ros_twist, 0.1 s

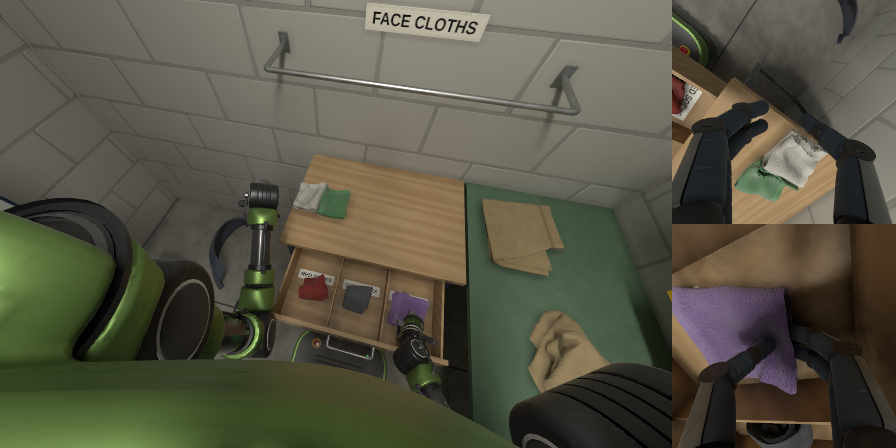R 262 -199 700, 17 -4 -99, -96 21 -17, 14, tips 0 -18 144, 12 13 146, -12 14 146. L 509 364 908, 13 10 -99, 78 60 17, 34, tips 0 26 146, 12 -25 147, -12 -25 147. Base. Head 14 60. Camera 96 16 1637, 49 12 -87, 24 -97 0

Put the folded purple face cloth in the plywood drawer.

right_twist: {linear: {x: -0.008, y: 0.006, z: 0.000}, angular: {x: 0.10, y: 0.15, z: 0.01}}
right_gripper: {position: 0.045}
right_thumb: {thumb_x: 0.000, thumb_y: 0.000, thumb_z: 0.000}
right_index: {index_x: 0.000, index_y: 0.000, index_z: 0.000}
right_middle: {middle_x: 0.000, middle_y: 0.000, middle_z: 0.000}
left_twist: {linear: {x: 0.000, y: 0.000, z: 0.000}, angular: {x: 0.00, y: 0.00, z: 0.00}}
left_gripper: {position: 0.034}
left_thumb: {thumb_x: 0.000, thumb_y: 0.000, thumb_z: 0.000}
left_index: {index_x: 0.000, index_y: 0.000, index_z: 0.000}
left_middle: {middle_x: 0.000, middle_y: 0.000, middle_z: 0.000}
cmd_vel: {linear: {x: 0.000, y: 0.000}, angular: {z: 0.00}}
head: {pan: 0.00, tilt: 0.00}
